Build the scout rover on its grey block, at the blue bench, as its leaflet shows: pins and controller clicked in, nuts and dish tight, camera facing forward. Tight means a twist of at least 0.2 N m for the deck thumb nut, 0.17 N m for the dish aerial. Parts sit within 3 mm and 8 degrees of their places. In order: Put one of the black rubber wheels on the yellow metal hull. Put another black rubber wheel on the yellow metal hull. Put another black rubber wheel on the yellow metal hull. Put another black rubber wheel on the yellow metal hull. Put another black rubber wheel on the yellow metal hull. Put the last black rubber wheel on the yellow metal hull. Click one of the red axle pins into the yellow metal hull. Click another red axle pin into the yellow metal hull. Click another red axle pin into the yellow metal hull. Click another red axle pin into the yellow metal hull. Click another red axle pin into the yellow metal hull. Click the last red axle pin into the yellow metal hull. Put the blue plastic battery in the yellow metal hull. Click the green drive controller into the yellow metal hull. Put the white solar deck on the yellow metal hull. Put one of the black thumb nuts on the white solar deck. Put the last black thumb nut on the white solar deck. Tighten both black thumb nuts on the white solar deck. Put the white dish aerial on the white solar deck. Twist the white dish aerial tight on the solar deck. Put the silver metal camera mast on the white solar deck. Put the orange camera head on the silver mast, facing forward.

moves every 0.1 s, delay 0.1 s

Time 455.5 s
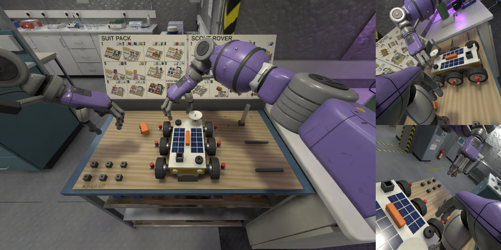C544 R495586348500600500406500466058t511515624i524587625m507588626r490540566e557541300 L441577320500600500413500451040t515481624i524426626m506426625r490460566e380545250 E500545

R524500499t502489500
R521501489t505491500
R516500482t508494500
R507500478t509498501
R497500477t509502501
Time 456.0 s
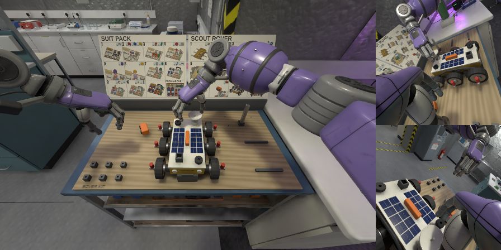C544 R504586345501600500406501466073t510500623i524587625m507588626r490540566e567541298 L441577320500600500413500451040t515481624i524426626m506426625r490460566e380545250 E500545

R488501479t507505501
R482501486t504508501
R478500494t501510501e489497504
R477500503t498511500
R479500512t494510500
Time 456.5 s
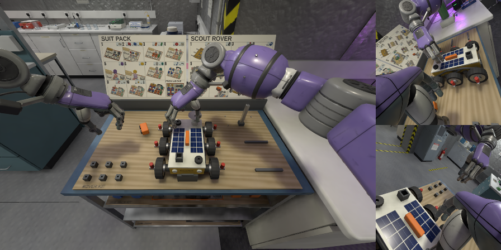C544 R497586337501600500406501467070t523502624i524587625m507588626r490540566e571542297 L441577320500600500413500451040t515481624i524426626m506426625r490460566e380545250 E500545

R485500519
R493500525t490501500
R503500524t492498500
R512500520t492494500
R519500515t495491500
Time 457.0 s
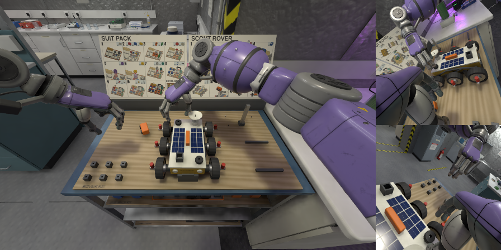C544 R493586347500600499406500466057t514516624i524587625m507588626r490540566e558541300 L441577320500600500413500451040t515481624i524426626m506426625r490460566e380545250 E500545

R523500507t498489500
R527501499t502489500
R531500493t505491500e532500495
R527499491t507494500e531499494
R514499494t505500500
